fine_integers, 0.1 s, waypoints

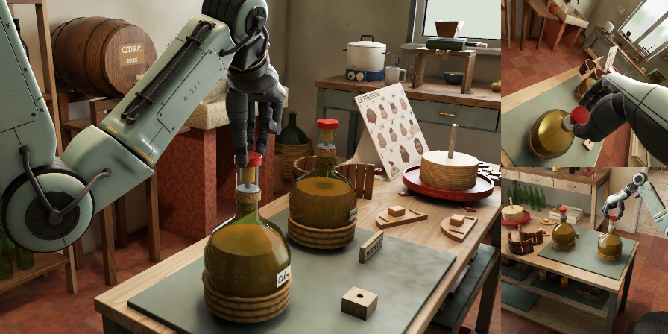R 526 -64 315, 0 0 -100, 96 29 0, 41, tips 20 25 149, 31 85 150, 8 85 150, -14 51 68. Base. Camera -142 -543 559, 77 55 -31, 58 -81 1
52626,-6394,31472,18653,25246,-10,4071,1952,2506,14881,3110,8500,14986,830,8473,15020,-1355,5147,6757,0,0,0

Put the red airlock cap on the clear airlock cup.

52628,-6398,31264,18655,25250,-18,4481,1933,2295,14878,3102,8803,14996,829,8778,15022,-1354,5156,6760,-15,0,7
